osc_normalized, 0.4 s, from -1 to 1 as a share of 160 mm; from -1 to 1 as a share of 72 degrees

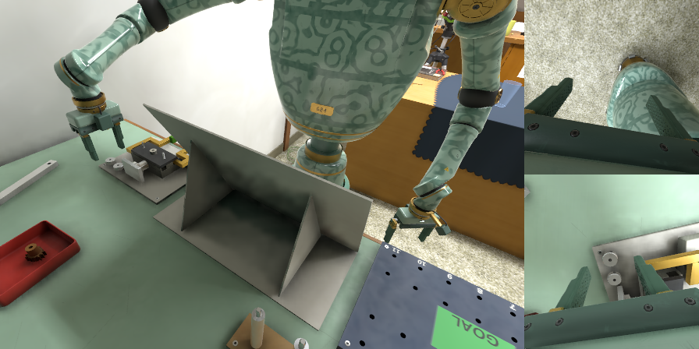R 428 -498 856, 0 1 -100, -99 15 0, 65. L 79 333 587, 0 0 -100, 51 -86 0, 110. Base. Camera 818 139 1277, -72 -32 -61, -44 90 4

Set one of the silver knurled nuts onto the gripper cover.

[0.006, -0.012, -0.063, 0.000, 0.000, 0.000, -0.18, 0.000, 0.000, 0.000, 0.000, 0.000, 0.000, -1.00, 0.000, 0.000, 0.000]
